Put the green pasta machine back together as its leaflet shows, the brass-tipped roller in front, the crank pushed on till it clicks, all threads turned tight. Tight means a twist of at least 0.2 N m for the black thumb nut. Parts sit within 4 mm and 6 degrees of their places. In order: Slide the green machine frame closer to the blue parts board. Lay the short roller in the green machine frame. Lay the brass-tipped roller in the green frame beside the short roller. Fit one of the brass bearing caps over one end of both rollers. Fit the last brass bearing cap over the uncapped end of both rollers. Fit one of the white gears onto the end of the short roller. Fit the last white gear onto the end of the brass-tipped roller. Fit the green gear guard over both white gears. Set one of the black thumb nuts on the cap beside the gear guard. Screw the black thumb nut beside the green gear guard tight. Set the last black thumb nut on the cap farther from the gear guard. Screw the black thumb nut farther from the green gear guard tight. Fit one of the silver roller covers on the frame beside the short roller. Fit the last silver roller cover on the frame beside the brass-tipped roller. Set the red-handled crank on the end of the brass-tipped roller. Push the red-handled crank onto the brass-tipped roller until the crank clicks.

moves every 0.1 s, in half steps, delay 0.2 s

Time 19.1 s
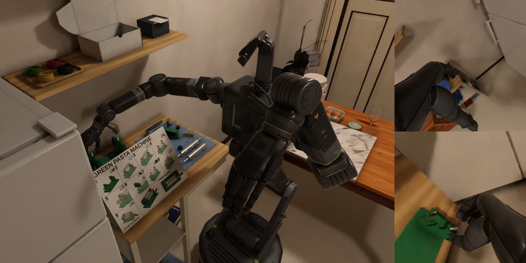C537 R363734520481597517434500425033t515522624i521571625m504571625r488572622l472574609e448674578 L523616353500600500572500570096t515512623i521394624m504394625r487393622l472396602e584630384

hold
hold
R504494498
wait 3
R501512502
R501532502
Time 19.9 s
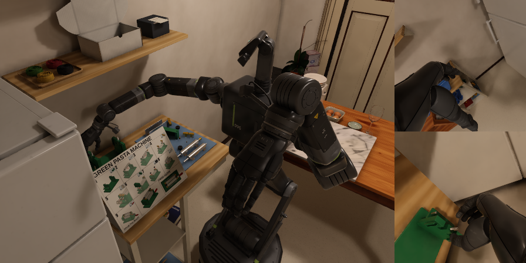C537 R363733519481597517434500425034t515522625i521571625m504571625r488572622l472574609e448673578 L523616353500600500572500570096t515512623i521394624m504394625r487393622l472396602e584630384

R503550501
R503556501
R503552501501498502500e498510490
R503544501e498510490
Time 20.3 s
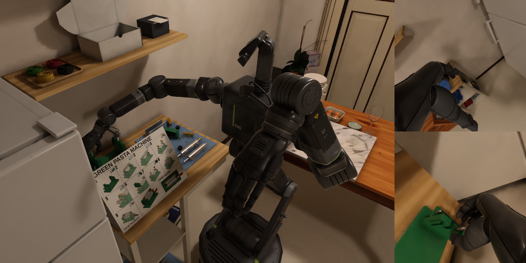C537 R363741520481597517434500425034t515522625i521571625m504571625r488572622l472574609e447675577 L523616353500600500572500570096t515512623i521394624m504394625r487393622l472396602e584630384

R502532499
R503524501
R504510500
hold
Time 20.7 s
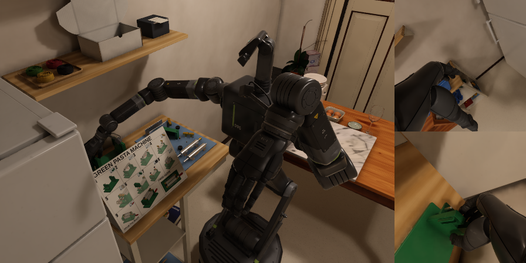C537 R363750520480596517435500424034t515522625i521571625m504571625r488572622l472574609e447678575 L523616353500600500572500570096t515512623i521394624m504394625r487393622l472396602e584630384

R503498501
Rt500504500i500498500m500497500r500497500l500498500
Rt500506500i500495500m500495500r500495500l500495500
Rt500506500r500495500
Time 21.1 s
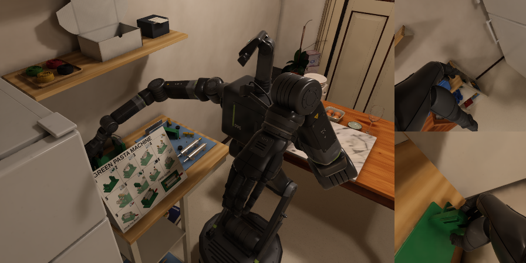C537 R363751520480596517435500424033t515522625i521571625m504571625r488572622l472574609e447679575 L523616353500600500572500570096t515512623i521394624m504394625r487393622l472396602e584630384

Rt500505500i500495500m500495500r500495500l500495500
Rt500505500i500495500m500495500r500495500l500495500
Rt500504500i500495500m500495500r500495500l500495500
Rt500505500i500495500m500495500r500495500l500494500
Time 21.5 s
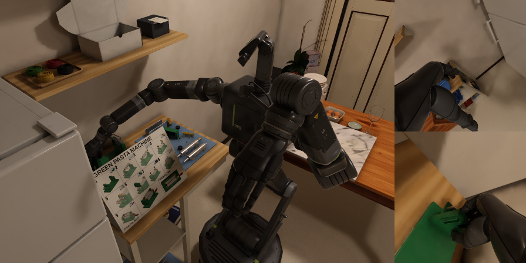C537 R363751520480596517435500424020t515529625i521565625m504565625r488565622l472568609e447679574 L523616353500600500572500570096t515512623i521394624m504394625r487393622l472396602e584630384

Rt500505500i500495500m500495500r500495500l500494500
Rt500505500i500495500m500498500r500495500l500494500
Rt500507498i500497499m500498499r500498499l500495500
Rt502522491i499490496m500495497r500496498
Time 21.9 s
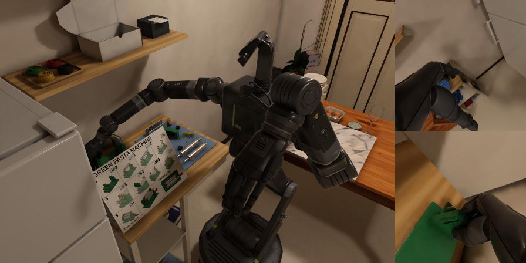C537 R363751520480596517435500424011t515533625i521560626m504560626r487560622l472560609e447679574 L523616353500600500572500570096t515512623i521394624m504394625r487393622l472396602e584630384

Rt504535482i499483492m500491495r501494498l501497499
Rt505537480i499481491m501490495r501495498
Rt505537480i499480491m501489495r501494498l501496499
Rl501497499
Rt505536481
Rl502496499
hold
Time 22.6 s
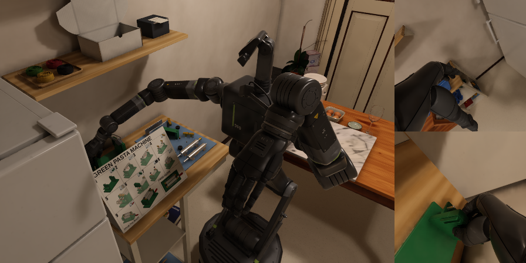C537 R363751520480596517436500423008t515536624i519559625m504559625r488559622l472558609e447679574 L523616353500600500572500570096t515512623i521394624m504394625r487393622l472396602e584630384

R503490501
R503482501
R502474499498504501500
R502466499498504501500
R504464498
R507464497497498503500
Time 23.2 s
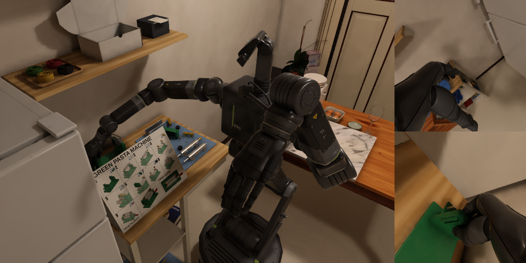C537 R363751520481597518435501424008t515536624i519559625m504559625r488559622l472558610e447679575 L522616353501600500572500570096t515512623i521394624m504394625r487393622l472396602e584631384

R512466492497496503500
R515470489497494503500
R514472487497494503500
R516462486497492503500
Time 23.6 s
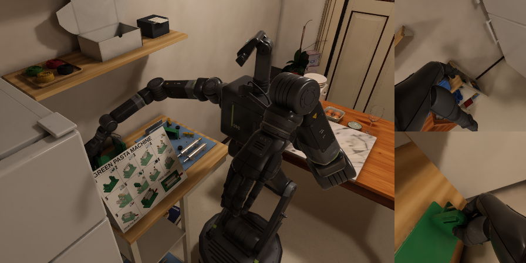C537 R364749520481597517437501422008t516536624i518559625m504559625r488559622l472558610e447678576 L522616354501600500572500570096t515512623i521394624m504394625r487393622l472396602e584631383

R518460485497490503500
R521462484497490503500
R521470484497488503500
R523474483499488503500
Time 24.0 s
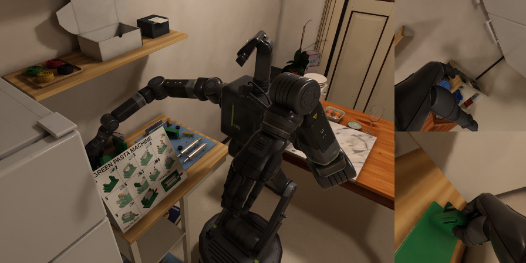C537 R367748518480597516442501419008t516536624i518559625m504559625r488558622l473557609e448677578 L522616353501600500572500570096t515512623i521394624m504394625r487393622l472396602e584631383

R524476485499488503500
R527476486499488503500
R527476488499486503500
R528476489498486501500
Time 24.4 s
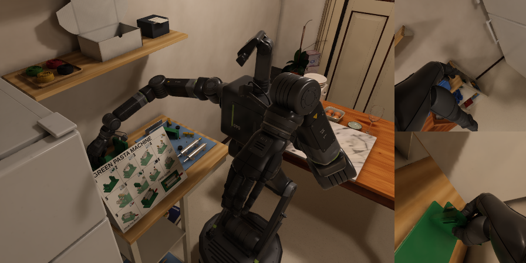C537 R371747516478597514450501414008t516536624i518559625m504559625r488558622l473557609e449676579 L522616353501600500572500570096t515512623i521394624m504394625r487393622l472396602e584631383

R529482491500486500500
R529488496500488500500t502531483i501483493m500488495l499499500
R529488496500488500500
R531488495500488500500m501487494
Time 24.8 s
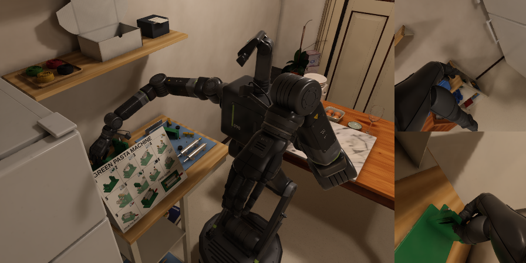C537 R375746513476597510459500409000t519542622i518555624m504560626r488559622l474555609e449675581 L523616353501600500572500570096t515512623i521394624m504394625r487393622l472396602e584631383

R531488497502488499500t503531482i503482492l500499500
R531488497503490501500
R528488498503490501500
R526488499500492500500
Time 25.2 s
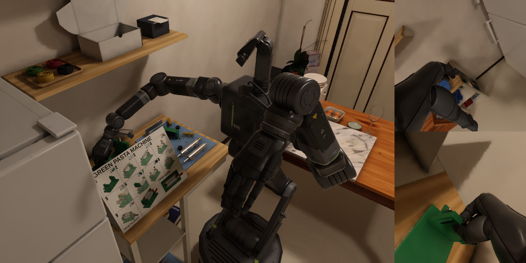C537 R379746512476597508468499405000t517543623i516556624m504560626r487559622l473554609e450674583 L522616353501600500572500570096t515512623i521394624m504394625r487393622l472396602e584631383

R524488500500494500500
R522488501500494500500
R516494502
R512502501
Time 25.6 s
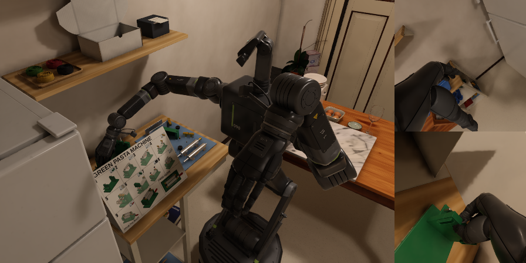C537 R382746511475597506474499403000t517543623i517555624m504560626r488559622l473553609e451673584 L522616353501600500572500570096t515512623i521394624m504394625r487393622l472396602e584631383

R511510500
R509518496502500499500
R508522494
hold
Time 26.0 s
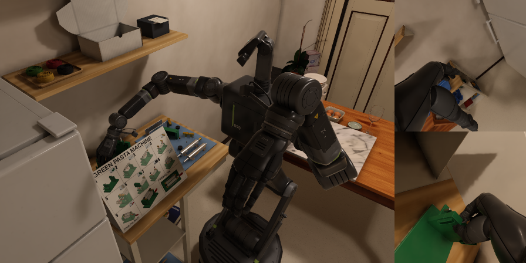C537 R383746511474596505476498403000t517543623i517555624m504560626r488559622l473553609e451673584 L523616353500600500572500570096t515512623i521394624m504394625r487393622l472396602e584631383

hold
hold
hold
R501486497500500500500
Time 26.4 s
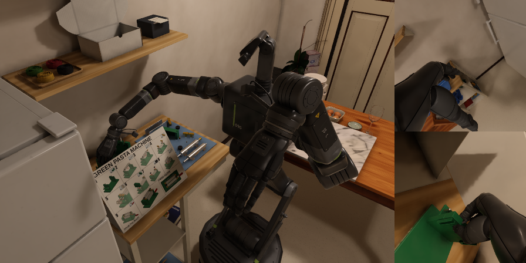C537 R383746511473596505476498403000t517542623i517555624m504559626r488559622l473553609e451674584 L523616354500600500572500570096t515512623i521394624m504394625r487393622l472396602e583631384

hold
hold
hold
R508482499500500500500
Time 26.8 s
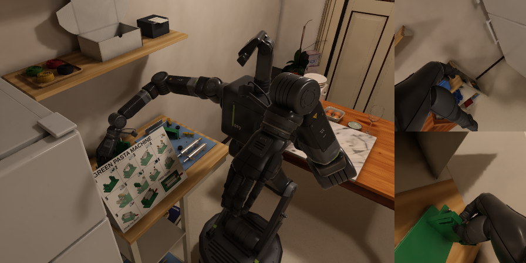C537 R383746511474596505477499403000t518542623i517554624m505559626r488558622l473553609e451674584 L522616354501600500572500570096t515512623i521394624m504394625r487393622l472396602e584631384

hold
hold
hold
hold
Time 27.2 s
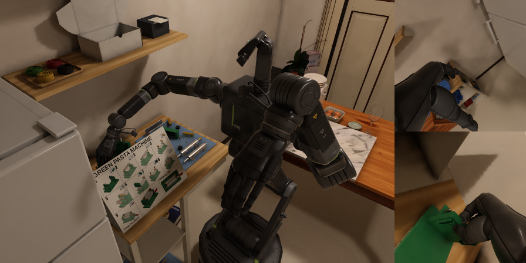C537 R383746511475597505477499403000t518542623i517554624m505559626r488558622l473553609e451674584 L522616353501600500572500570096t515512623i521394624m504394625r487393622l472396602e584631384

R508482499500500500500
hold
hold
hold
